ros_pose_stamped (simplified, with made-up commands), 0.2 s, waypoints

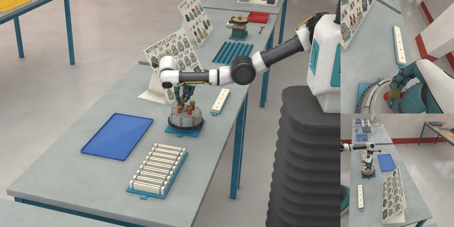R 534 -350 125, 0 -1 -100, -67 -74 1, 16, tips 16 29 124, 25 58 125, 7 61 126, -10 43 56, -22 42 51. Base. Camera 482 1543 1054, 5 -88 -47, -100 -6 1
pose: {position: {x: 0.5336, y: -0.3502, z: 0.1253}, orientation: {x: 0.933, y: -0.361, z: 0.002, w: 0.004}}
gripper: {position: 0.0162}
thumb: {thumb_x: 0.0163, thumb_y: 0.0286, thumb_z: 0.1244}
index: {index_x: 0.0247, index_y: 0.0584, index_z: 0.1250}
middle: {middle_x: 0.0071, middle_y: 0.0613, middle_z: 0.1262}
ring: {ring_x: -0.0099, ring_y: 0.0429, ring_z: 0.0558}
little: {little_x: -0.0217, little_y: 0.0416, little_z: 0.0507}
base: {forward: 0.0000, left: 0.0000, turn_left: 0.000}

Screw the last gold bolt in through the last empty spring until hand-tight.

pose: {position: {x: 0.5320, y: -0.3473, z: 0.1252}, orientation: {x: 0.945, y: -0.328, z: 0.000, w: -0.001}}
gripper: {position: 0.0174}
thumb: {thumb_x: 0.0163, thumb_y: 0.0266, thumb_z: 0.1244}
index: {index_x: 0.0247, index_y: 0.0604, index_z: 0.1250}
middle: {middle_x: 0.0071, middle_y: 0.0633, middle_z: 0.1262}
ring: {ring_x: -0.0099, ring_y: 0.0430, ring_z: 0.0572}
little: {little_x: -0.0211, little_y: 0.0408, little_z: 0.0512}
base: {forward: -0.0001, left: 0.0000, turn_left: 0.000}
